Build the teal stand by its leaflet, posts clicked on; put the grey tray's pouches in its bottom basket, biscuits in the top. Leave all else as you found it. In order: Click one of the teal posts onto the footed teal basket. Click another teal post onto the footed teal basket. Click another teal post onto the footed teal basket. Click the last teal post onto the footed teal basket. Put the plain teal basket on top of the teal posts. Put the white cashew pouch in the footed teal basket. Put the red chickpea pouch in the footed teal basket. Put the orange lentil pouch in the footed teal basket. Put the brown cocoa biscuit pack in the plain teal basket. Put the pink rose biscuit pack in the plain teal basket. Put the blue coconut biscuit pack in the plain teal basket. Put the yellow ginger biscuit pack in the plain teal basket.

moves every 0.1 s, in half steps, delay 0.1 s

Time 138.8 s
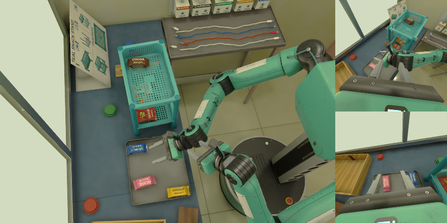C564 R493803337421558481476499597054e577799427 L530746331448567553577509564045e603781263

R508596457e524526468
R508590460500496500500e522522469
R507570468500496500500e516516473
R505548479
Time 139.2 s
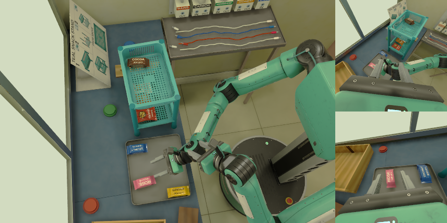C564 R494823328421558478473499596054e582804421 L530746331448567553577509564045e603781263

R504520491499498502500
hold
R503498502
hold
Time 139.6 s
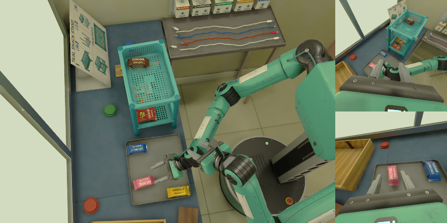C564 R494827326421557477472499596054e583804420 L530746331448567554577509564045e603781263

hold
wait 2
R499496504
hold
hold
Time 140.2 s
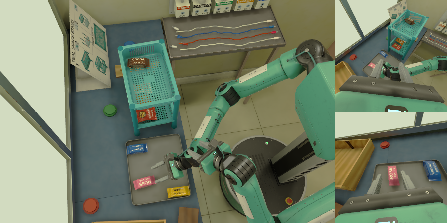C564 R494827327421557477472499596054e583804420 L530746331448567554577509564045e603781263

hold
R488512496
R470528491500498500500
R451546486
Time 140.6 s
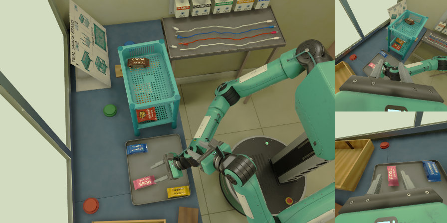C564 R492829326421557477471500596054e582804418 L530746331448567553577509564045e603781263

R444556486500498500500
R456562487
R473560493
R487552498
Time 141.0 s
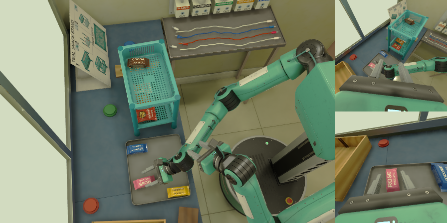C564 R482842323422557476470500595054e581801410 L530746331448567553577509564045e603781263

R496538499
R502522501
hold
hold
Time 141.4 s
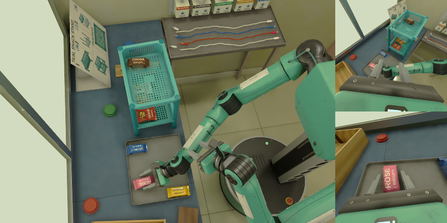C564 R480849322422557476470500595054e582801407 L530746331448567554577509564045e603781263

R501496503500500500480
hold
hold
hold
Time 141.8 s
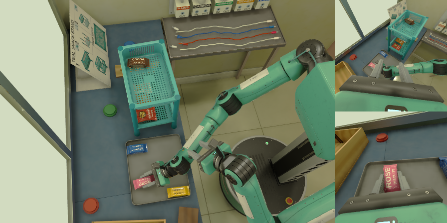C564 R480849323422557476470500595034e582801407 L530746331448567554577509564045e603781263

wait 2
R502476501
R502452504
R502424511
R502406521
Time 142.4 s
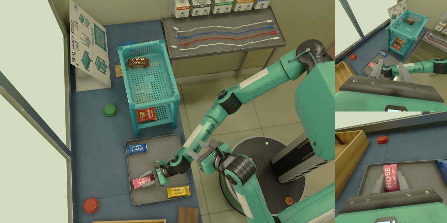C564 R480843323422557476470499595034e580800410 L530746331448567554577508564045e603781263

R501398537501500498500
R501398552e481486552
R500400563
R501404569499502497500
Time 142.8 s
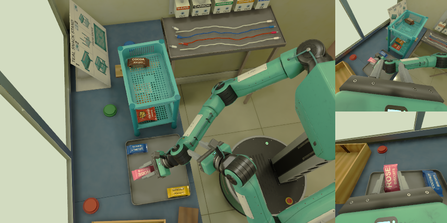C564 R480822331422558476470499595034e576797422 L530746331448567554577509564045e603781263

R500404570
R501406569
R500406570500502500500
R500404570
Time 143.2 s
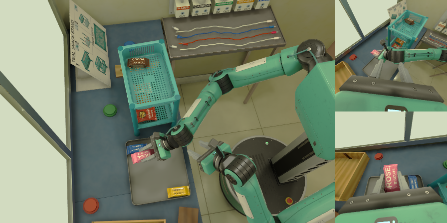C564 R480803345423559477471500596034e573792435 L530746331448567554577509564045e603781263

R501406569501502498500
R501404569501502498500e486466539
R502406567501502498500
R501406569
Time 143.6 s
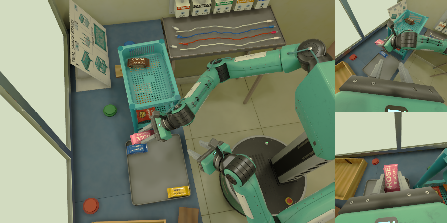C564 R480783360423560478472500596034e570784445 L530746331448567554577509564045e603781263

R502408572501502498500
R502412574
R501420583501502498500
R503436592e504474551
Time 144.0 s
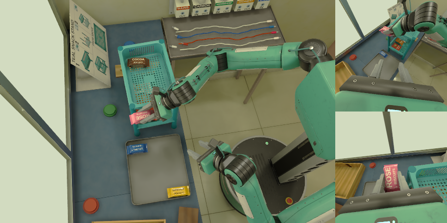C564 R480765375423561479473499596034e568776455 L530746331448567554577509564045e603781263

R502452603499502497500
R502470610
R501484615500502500500
R501490615500502500500
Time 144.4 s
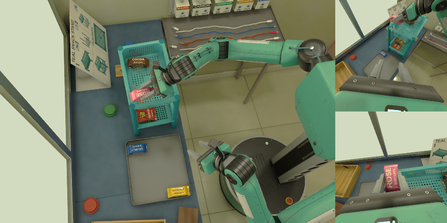C564 R480756397424562480475500597034e573773471 L530746331448567554577509564045e603781263

R502492613501502498500e537496567
R503494612501502498500
R502494606501502498500
R502494599
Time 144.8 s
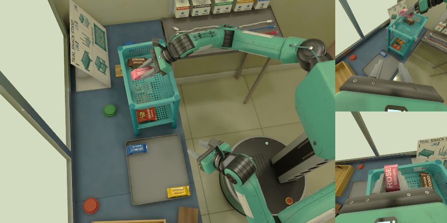C564 R480755424424563481476500597034e581771485 L530746332448567553577509564045e603781263

R503494577
R503496553500502500500
R503496524
hold
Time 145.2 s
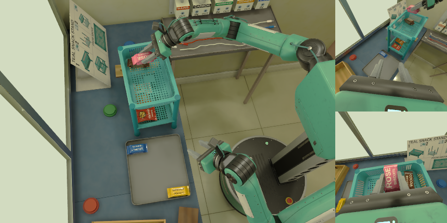C564 R480755436424563482477500597034e586769492 L530746332448567553577509564045e603781263

R502496497
hold
hold
R504498498
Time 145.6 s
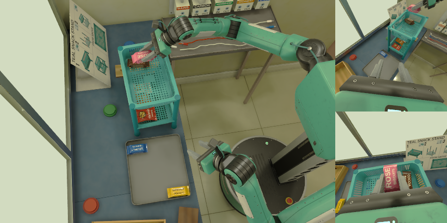C564 R480755436424563482477500597034e586769492 L530746331448567553577509564045e603781263

hold
hold
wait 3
R505496496
hold
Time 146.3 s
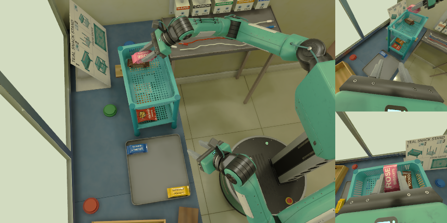C564 R480755436424563482477500597034e586769492 L530746332448567553577509564045e603781263

hold
hold
R498512496
R491530496
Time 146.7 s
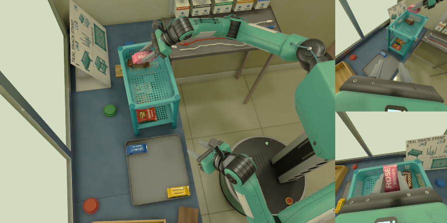C564 R480756436424563482477500597034e586769492 L530746332448567553577509564045e603781263

R482554495
R479568495e501532484
R482580495e506538485
R488584496
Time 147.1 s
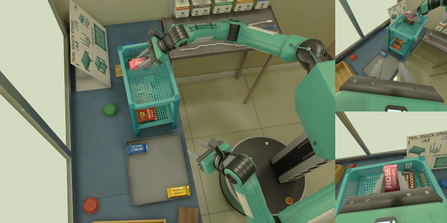C564 R475770435425563482477500597034e588775490 L530746332448567553577509564045e603781263

R496576499502502501500
R501562498
R504544498
R504530498500500500514
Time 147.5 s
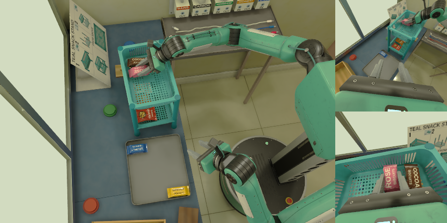C564 R474784435424563483478499597034e591780491 L530746332448567553577509564045e603781263

R504516498
hold
hold
R503496499
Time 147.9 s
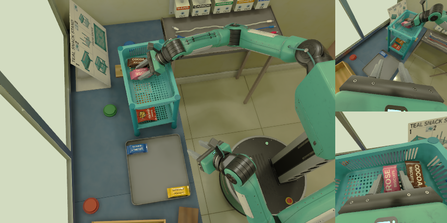C564 R474786435424563483478499597048e592781491 L530746332448567553577509564045e603781263

hold
hold
hold
R504476498
R506454499
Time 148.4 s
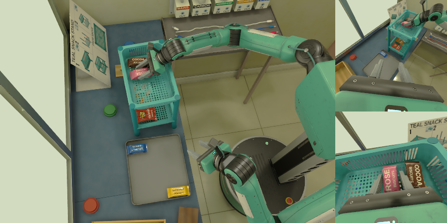C564 R474786435424563483478499597048e591780491 L530746332448567553577509564045e603781263

R512426501
R518410498500500500506e481472496
R530400492e479472495
R538410477
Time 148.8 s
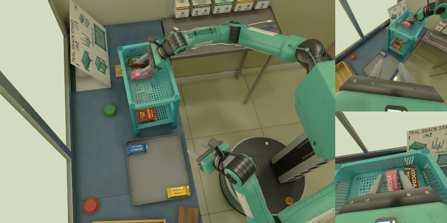C564 R477770435424563483478499597054e588774491 L530746332448567553577509564045e603781263

R536442444500502500500
R528474410
R520494390499502502500
R518498389501504503500e458518427
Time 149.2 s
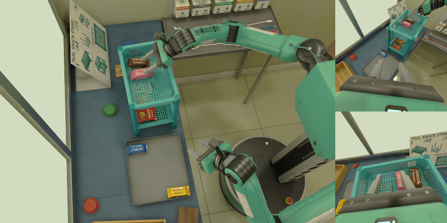C564 R483760419424563484479500598054e582774484 L530746331448567553577509564045e603781263

R520498390501504503500
R522498391499504502500
R522498391499504502500
R520498393
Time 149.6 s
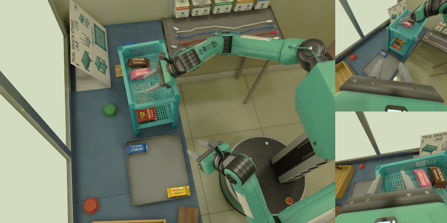C564 R486761399423562486482500598054e574776469 L530746331448567553577509564045e603781263

R518500393501504503500e466508411
R518506393
R516526399499504502500
R508548414499506502500
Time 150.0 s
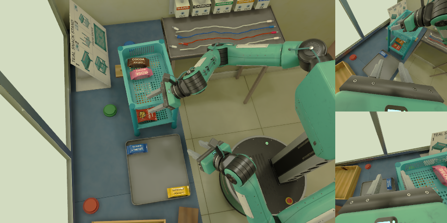C564 R490763374421560488485499599054e568778452 L530746331448567553577509564045e603781263

R499576441
R493596468501504503500
R488606489501504503500e527552492
R487608498499504502500
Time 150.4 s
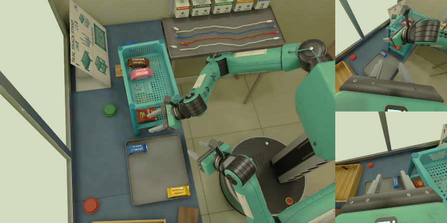C564 R488779365420560491488499599054e571786446 L530746331448567553577509564045e603781263

R486604503
R486606503499504502500
R486606503501504503500
R487604501501504503500
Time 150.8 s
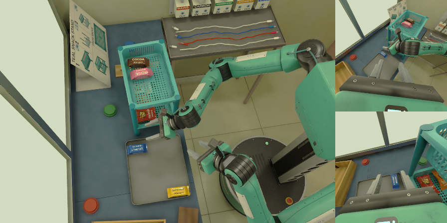C564 R485802366419559493491499600054e577795446 L530746331448567553577509564045e603781263

R487600501
R487592501499502502500
R492570502499502502500
R497546501
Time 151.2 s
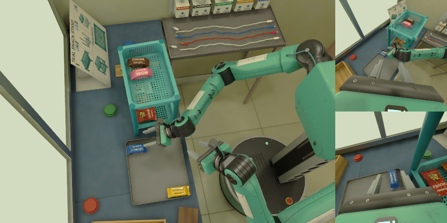C564 R482823366419558495493499600054e581800444 L530746331448567553577509564045e603781263

R500520500
hold
R502498501
hold
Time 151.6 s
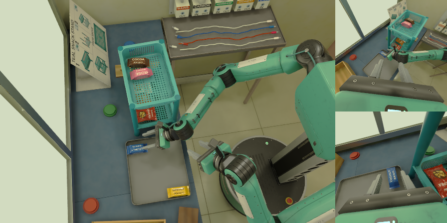C564 R481827366418558495493499600054e581801444 L530746331448567553577509564045e603781263

hold
hold
hold
R502498501
R501498503
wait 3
R489512498500502500503
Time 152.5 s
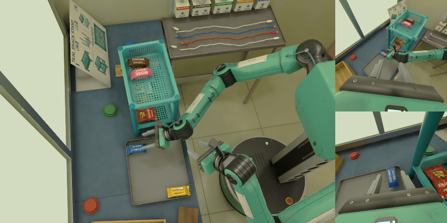C564 R481827366418558495493499600054e581801444 L530746331448567553577509564045e603781263

R476530496
R460550494500502500500
R454560493
R465562495499502502500
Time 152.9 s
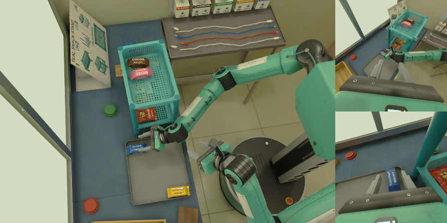C564 R473837365419558496495499600057e580801437 L530746331448567553577509564045e603781263

R480558498499502502500
R490552500
R496540499
R500522500
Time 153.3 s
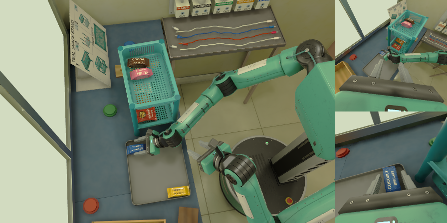C564 R470848365418557497496500600057e580802432 L530746331448567553577509564045e603781263

hold
hold
R502498501500500500477
hold
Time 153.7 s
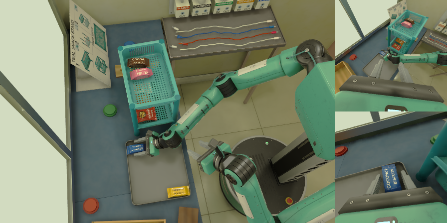C564 R470849365418557496495500600047e581802431 L530746331448567553577509564045e603781263

hold
R502496501
hold
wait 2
R503478499
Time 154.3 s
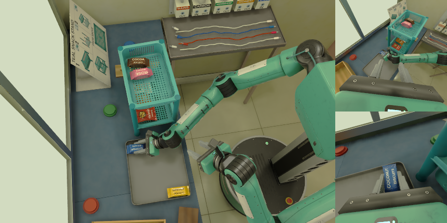C564 R470849365418557496495500600035e580802431 L530746331448567553577509564045e603781263

R504454501e496496502
R504426501
R507412500
R507396497500498500500
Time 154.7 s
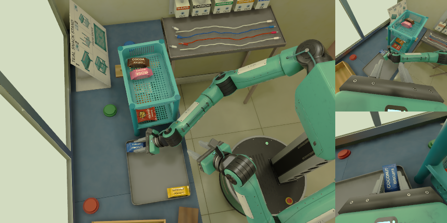C564 R470839365418557496495500600035e579800435 L530746331448567554577509564045e603781263

R511394498501496498500
R515390496501496498500
R517392497501496498500
R516390494
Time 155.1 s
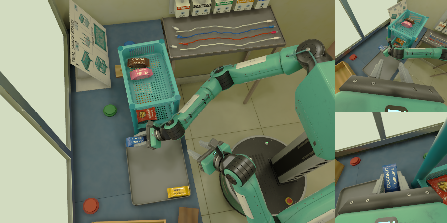C564 R472817364419558495493499600035e575794439 L530746331448567554577509564045e603781263

R516390494500496500500
R518392495499496497500
R517392497499496497500
R518390495501496498500e477462491
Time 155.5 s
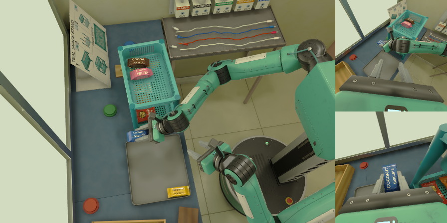C564 R475795363420559492490500600035e570786441 L530746331448567554577509564045e603781263

R517390497501496498500
R517396507501496498500
R517398524500496500500
R517414553498496499500
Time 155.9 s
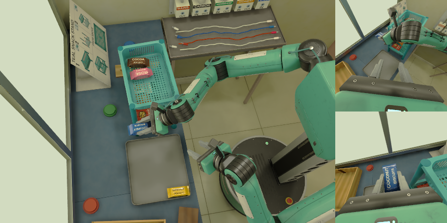C564 R479770364421560490487499599035e566777442 L530746331448567554577509564045e603781263

R516432579499496497500
R514454597501496498500
R512474603501496498500
R510484606501496498500e526502579
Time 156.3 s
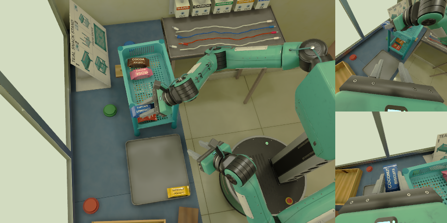C564 R481760383422561488484499599035e567774457 L530746331448567554577509564045e603781263

R510484606499496497500e530502576
R510484606499496497500e534498577
R510484606500496500500
R510484599500496500500
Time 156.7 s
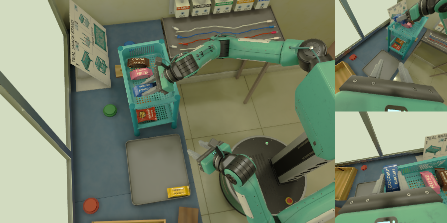C564 R483757402423562485481500598035e575773474 L530746331448567554577509564045e603781263

R509486589501496498500
R507488568
R505494545
R505494521
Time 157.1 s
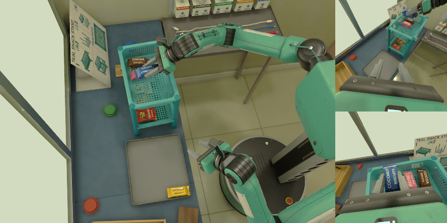C564 R484755420424563484479500598035e581771485 L530746332448567553577509564045e604781263

R504496505
hold
hold
hold
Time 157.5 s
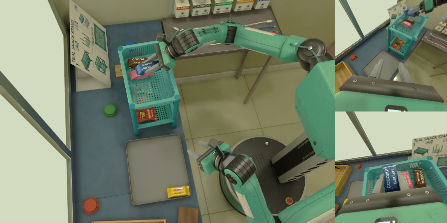C564 R484755422424563484479500598035e582770485 L530746332448567553577509564045e603781263

hold
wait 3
R498512496
R491530496
R482552495500498500500
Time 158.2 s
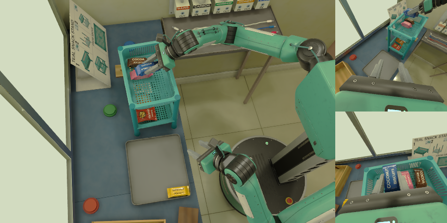C564 R483758421424563484479500598035e582772485 L530746332448567553577509564045e603781263

R476566493e506534487
R477582494e511540488
R485586497e516538491
R494576498
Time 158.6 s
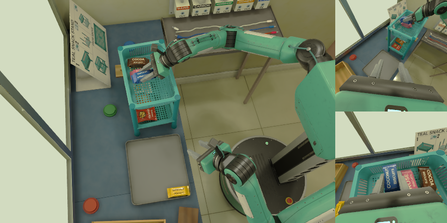C564 R478777421424563483478500598035e585779484 L530746331448567553577509564045e603781263

R501560498
R504546498
R503532499500500500514
R503516499
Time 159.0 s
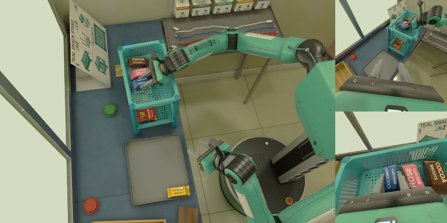C564 R478786420424563483478500598045e588783485 L530746332448567553577509564045e603781263

hold
hold
hold
hold
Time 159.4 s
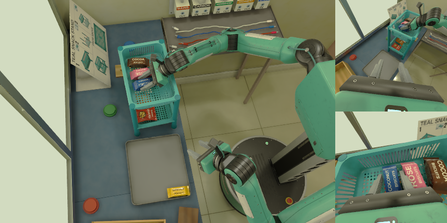C564 R478786421424563483478500598049e588783485 L530746332448567553577509564045e603781263

hold
hold
R506476499
R508450498
